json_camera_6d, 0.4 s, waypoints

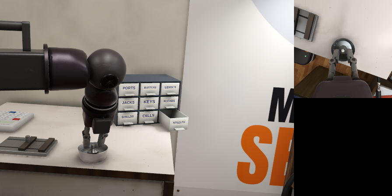R -116 96 669, -22 75 62, 93 -3 36, 19. Camera 305, 6 -97 -25
{"arm": {"position": [-0.116, 0.096, 0.669], "rotation": [-0.285, -0.658, 0.697, 0.934, -0.027, 0.357], "gripper": 0.019}}

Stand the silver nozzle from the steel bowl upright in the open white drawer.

{"arm": {"position": [-0.116, 0.100, 0.671], "rotation": [-0.299, -0.617, 0.728, 0.934, -0.032, 0.356], "gripper": 0.019}}
